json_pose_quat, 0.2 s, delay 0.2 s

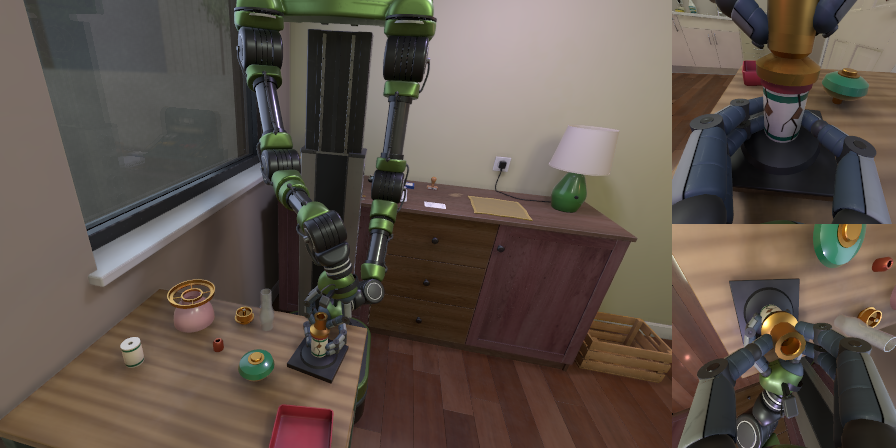R 552 87 885, -4 -28 -96, -16 -95 28, 22, tips 0 -19 144, 12 20 146, -12 21 146. L 547 83 801, 97 -18 -16, -18 -98 -1, 33, tips 0 24 144, 12 -26 146, -12 -25 146. Base. Camera 1175 178 1420, -91 -11 -41, -14 99 6
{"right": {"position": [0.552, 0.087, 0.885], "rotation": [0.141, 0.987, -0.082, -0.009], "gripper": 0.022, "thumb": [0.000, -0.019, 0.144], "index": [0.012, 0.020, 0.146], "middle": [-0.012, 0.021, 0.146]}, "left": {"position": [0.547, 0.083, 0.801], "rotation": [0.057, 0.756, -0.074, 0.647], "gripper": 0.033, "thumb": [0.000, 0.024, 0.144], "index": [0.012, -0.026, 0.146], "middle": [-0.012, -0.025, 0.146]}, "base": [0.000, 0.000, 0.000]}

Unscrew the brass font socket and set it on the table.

{"right": {"position": [0.551, 0.086, 0.887], "rotation": [0.130, 0.925, 0.354, 0.050], "gripper": 0.008, "thumb": [0.000, 0.014, 0.125], "index": [0.012, -0.010, 0.132], "middle": [-0.012, -0.008, 0.133]}, "left": {"position": [0.545, 0.084, 0.793], "rotation": [0.057, 0.763, -0.072, 0.640], "gripper": 0.018, "thumb": [0.000, 0.002, 0.135], "index": [0.012, -0.005, 0.140], "middle": [-0.012, -0.005, 0.139]}}
